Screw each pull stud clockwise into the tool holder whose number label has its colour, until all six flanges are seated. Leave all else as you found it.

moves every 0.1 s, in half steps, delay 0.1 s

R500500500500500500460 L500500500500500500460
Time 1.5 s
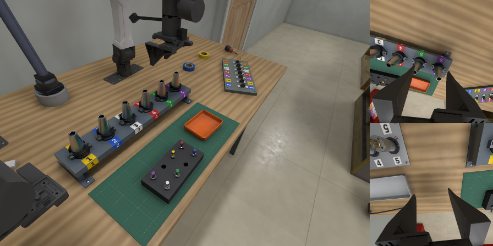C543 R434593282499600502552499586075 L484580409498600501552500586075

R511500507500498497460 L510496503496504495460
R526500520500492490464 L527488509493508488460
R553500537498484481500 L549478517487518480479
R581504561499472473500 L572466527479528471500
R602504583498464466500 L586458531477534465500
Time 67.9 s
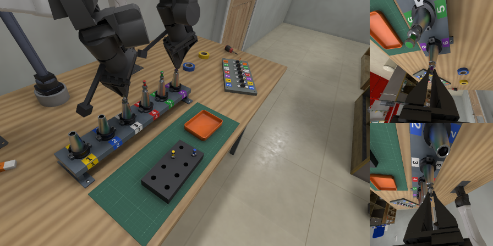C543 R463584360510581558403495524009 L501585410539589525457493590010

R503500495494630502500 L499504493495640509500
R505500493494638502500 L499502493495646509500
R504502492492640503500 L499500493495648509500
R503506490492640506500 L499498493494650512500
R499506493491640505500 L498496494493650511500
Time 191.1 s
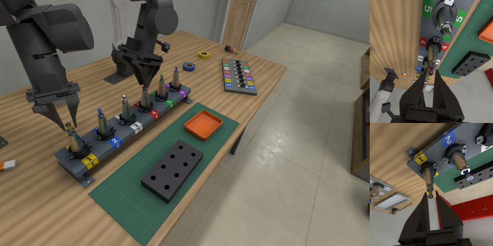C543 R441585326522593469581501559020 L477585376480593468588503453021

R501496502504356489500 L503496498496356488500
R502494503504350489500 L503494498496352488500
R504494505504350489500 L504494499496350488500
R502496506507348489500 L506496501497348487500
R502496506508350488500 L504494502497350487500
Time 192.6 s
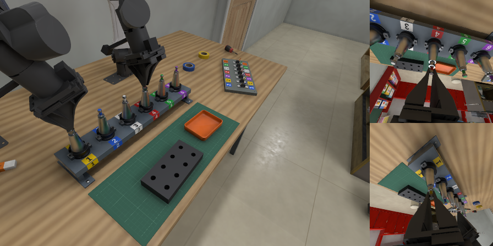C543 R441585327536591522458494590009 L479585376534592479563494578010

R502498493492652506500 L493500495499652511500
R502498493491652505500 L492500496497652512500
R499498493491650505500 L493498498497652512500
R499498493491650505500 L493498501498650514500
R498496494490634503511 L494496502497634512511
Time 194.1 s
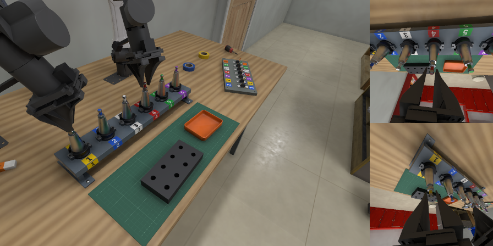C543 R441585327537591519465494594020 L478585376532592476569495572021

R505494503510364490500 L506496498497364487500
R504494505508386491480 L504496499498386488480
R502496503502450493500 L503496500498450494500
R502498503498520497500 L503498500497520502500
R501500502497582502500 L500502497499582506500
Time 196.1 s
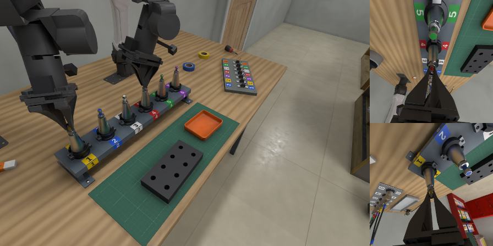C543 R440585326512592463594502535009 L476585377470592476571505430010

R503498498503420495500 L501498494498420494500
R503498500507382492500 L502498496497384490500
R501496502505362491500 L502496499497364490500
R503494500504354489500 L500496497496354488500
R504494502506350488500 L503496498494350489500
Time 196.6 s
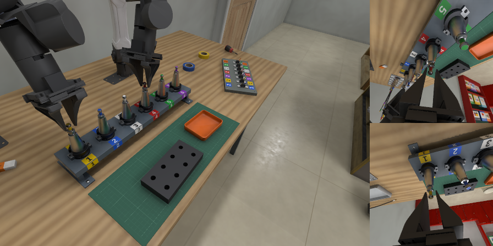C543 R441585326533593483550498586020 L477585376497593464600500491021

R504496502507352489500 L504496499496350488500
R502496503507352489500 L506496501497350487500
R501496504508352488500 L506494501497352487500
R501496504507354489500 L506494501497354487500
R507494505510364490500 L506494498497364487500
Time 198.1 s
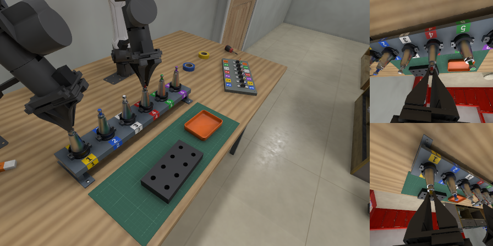C543 R441585327539592498513497599009 L478585376514593467595497532009

R501500494491648505500 L492498496496650514500
R499498493491648505500 L492498499498648514500
R499498493490632503511 L492498499497632512511
R501498494496560501500 L493498498498558507500
R502498496502474496500 L495500497497472500500
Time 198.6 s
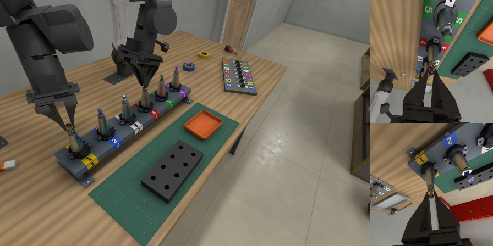C543 R440586326517592466587502549020 L476585376476593471582504442021

R504496499505404493500 L501500494498404494500
R502498503505368491500 L505500496497370490500
R503496500504356489500 L503496498496356488500
R502494503503352488500 L503494498494352489500
R504494505506350488500 L506492498496350488500
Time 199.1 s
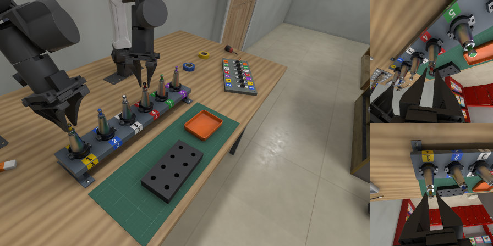C543 R441586326537592491531497595020 L477586376506593464599499513020

R502496506507350489500 L507494499497350487500
R502496503508350488500 L506492501497352487500
R501496504508354491500 L507492499497356487500
R504494505510364490500 L507494499497362487500
R504494505508384491480 L507496502498382488480
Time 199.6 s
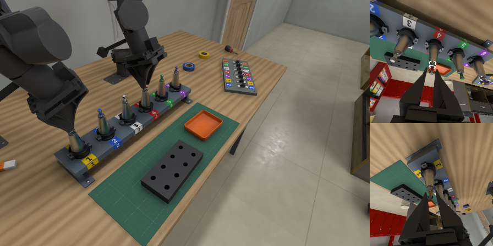C543 R440585327526590535429493570020 L479584376542590491533494594020

R504494505505448493500 L502498503498448494500
R502496503499520498500 L501500502498520501500
R502498503497582502500 L500502497499582506500
R504500499495620504500 L495504494499620508500
R505500496494640502500 L494504492497640510500
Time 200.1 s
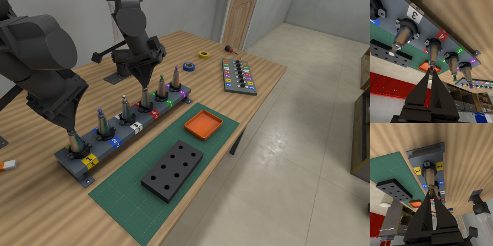C543 R441585328525589537424494565009 L479585377543590495526493596010

R505500496492648503500 L494502492499648511500
R505498493492650503500 L492502493499650511500
R505498493491650505500 L493500495499650511500
R502498493492650503500 L493498498497650512500
R502496493491650505500 L492498499497650512500
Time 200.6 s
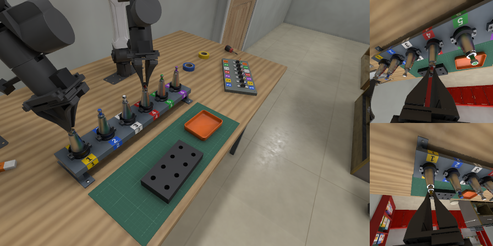C543 R441586327538592493524497597009 L478586376510593464598498521010

R501496494491648505500 L493498501498648514500
R501496494490632503511 L494498502499632511511
R501496494496558498500 L496498501499558506500
R503496498501472494500 L499498498499472498500
R503498500505404493500 L502500493498404494500
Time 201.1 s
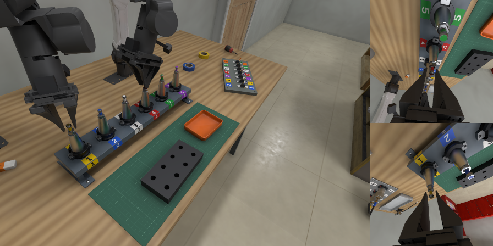C543 R441586325517592466587502549020 L476585376475593471582504442021

R501498504505370491500 L505500496497368490500
R501496502504356489500 L502496499496356488500
R504494502504350489500 L502494499494352489500
R504496505505350491500 L504492499496352488500
R502496503508350491500 L506494501497350487500
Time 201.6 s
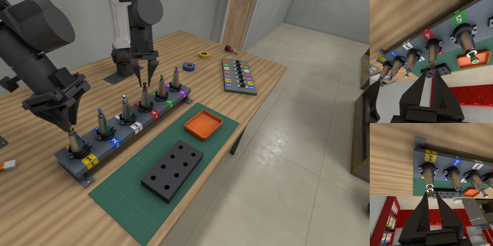C543 R441585327539592501509496600020 L478586376515593466594497535021

R501496504508352488500 L507492502497352487500
R501496504510354490500 L507492502497354487500
R507494505508366488500 L507494499497364487500
R507494505508386491479 L503496500498386488480
R504496505503450495500 L503498500498450494500
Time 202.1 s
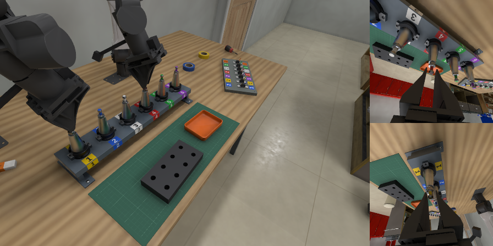C543 R440585328518589543413494549016 L479584377545589503506494600016

R501498502499520498500 L501500502498520501500
R501500502497582502500 L500502497501582507500
R502502496495620504500 L498504494499620508500
R503502495494640505500 L497504492497640510500
R502500493494648505500 L495504494497648510500
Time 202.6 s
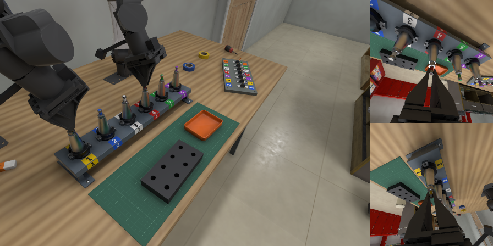C543 R441585328534590527448494585009 L479585377537591483554494584010

R502500493491650505500 L495502494499650511500
R502500493491650505500 L495502494499648511500
R499498493491650505500 L493500495497648512500
R499498493491650505500 L493500498497650512500
R498498494492648506500 L494498499500650513500
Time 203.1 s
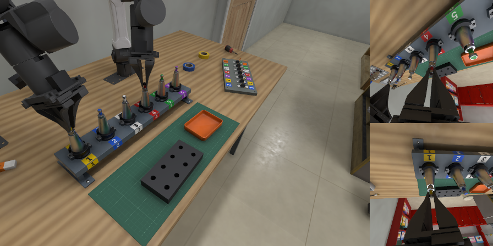C543 R441586326535592484544498590009 L477586376500593463600500500010

R498498494491640505500 L494498502500640513500
R498498494492598503500 L496498501497598510500
R499498496493552501500
hold
hold
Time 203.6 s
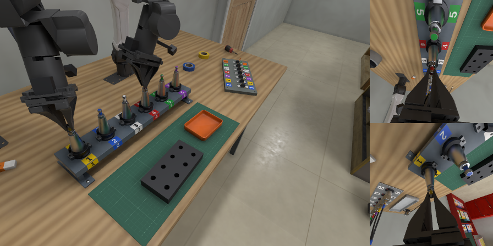C543 R440586326512592463594502535009 L476585377470592475572504430010

R503498498499462498511 L500500497500462500511
R503496498503420495500 L499502496499420496500
R503496500507380492500 L501502494498382491500
R500496503505362491500 L502498496497364490500
R503494500504354489500 L502494496496356488500
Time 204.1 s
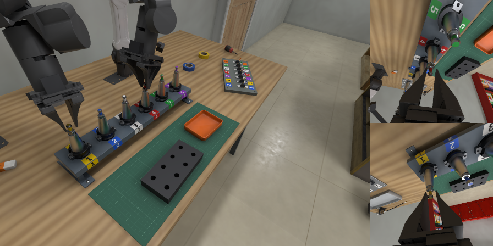C543 R441586326528593475568499574020 L477586376487593466596502471021

R502496503504352489500 L504494499496352488500
R502496503505350491500 L506496501496350488500
R501496504507352489500 L506494501497350487500
R502494503508352488500 L506494501497352487500
R501494504510354490500 L504494502497354487500
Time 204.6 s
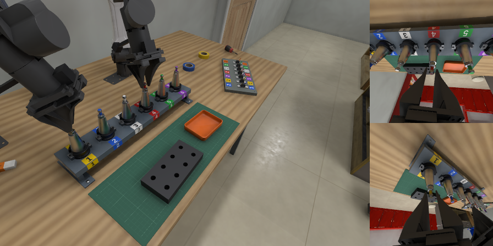C543 R440585327537591520465494593020 L478585376532592476569495572021

R507494505510364490500 L506496501497364487500
R504496505508386491479 L506496501498386488479
R502496503502450493500 L504498502498450494500
R501498502498520497500 L503500500498520501500
R501500502497582502500 L500502497499582506500
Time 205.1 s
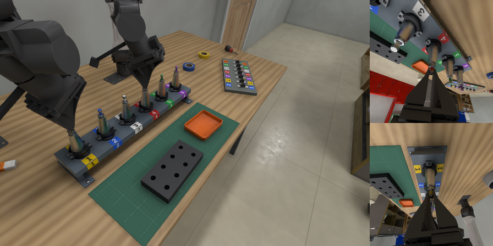C543 R440585328517589543412495546009 L479585377545589504503493600010

R502502499495622504500 L496504495499620508500
R502502496494640505500 L495504494497640510500
R503502495494648505500 L495502494499648511500
R503500495494650505500 L495500494499650511500
R502500493492650506500 L493500495499650511500
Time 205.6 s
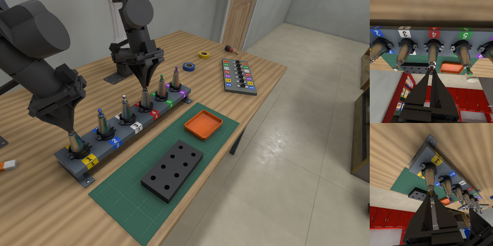C543 R441586327539591513479495598009 L478586376527592472579495561010

R502498493491650505500 L493498495497650512500
R501498494491650505500 L493498498497650512500
R499498493491650505500 L493498501498650514500
R499498493490634503511 L493498501497634512511
R501496494496560501500 L494498499498558507500
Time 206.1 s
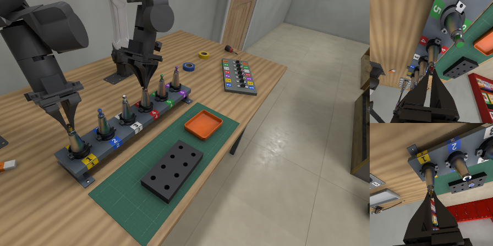C543 R440586326523593470578501562009 L477586376481593468590503456012

R502496496502474496500 L496498498498472497500
R503496500505404493500 L501498494498404494500
R502496503505368491500 L505498496497368490500
R501496502504354489500 L503496498496354488500
R504494502504350486500 L504494499496350488500
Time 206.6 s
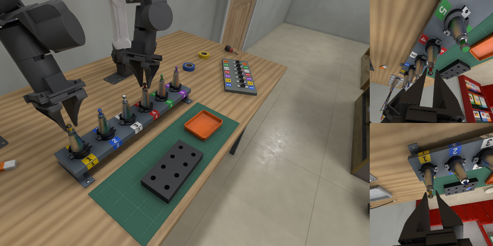C543 R441586326533593482551498586020 L477586376496593464600500491021

R502496503506348488500 L506494501496350488500
R502496503507350489500 L506494501496350488500
R504496505507350489500 L504494502497352487500
R502496503508354491500 L505492503497354487500
R505494503510364490500 L506494501497362487500
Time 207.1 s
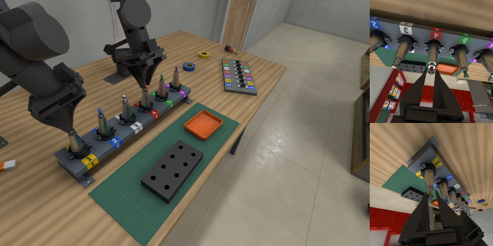C543 R440585327529590532437493577020 L478585377540591487543494590021

R504494502508386491479 L506496501498384488480
R502496503505450493500 L504498502499448496500
R501498504499520498500 L504500502498520501500
R502500503497582502500 L500502497499582506500
R504500499494620502500 L498504494499622508500
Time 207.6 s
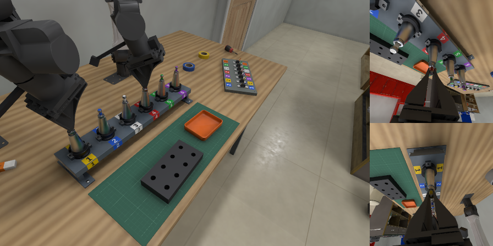C543 R440585328519589542415494552009 L479585377545590502509494599010

R505500496494640502500 L497504492499640508500
R505500496494646502500 L497504492497646510500
R505500493492650503500 L495502494499650511500
R505500493491650505500 L495502494499650511500
R504500492491650505500 L493500495497650512500
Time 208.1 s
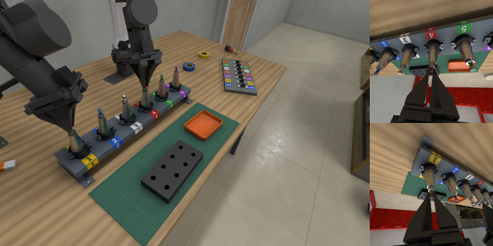C543 R441586327539592498513496599009 L478586376514593466595498532010

R501500492491650505500 L493498498497648512500
R501498492491648505500 L494498499499648511500
R499498493490632503511 L493498501499632511511
R499498493494558499500 L494498499498558507500
R502498493499474496500 L498500497499474498500
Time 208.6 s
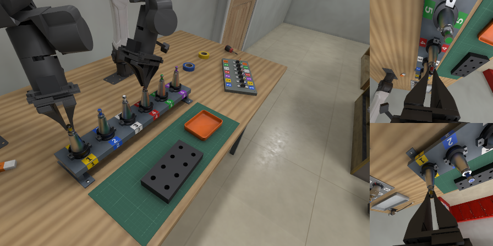C543 R440586326517592466587502549019 L477586376476593471582504443020

R504496499503404495500 L501500494498404494500
R504498502505370491500 L505500496497370490500
R504496502504356489500 L502496499496356488500
R502496503506352488500 L503494498496352488500
R504494505505350491500 L506494501496350488500
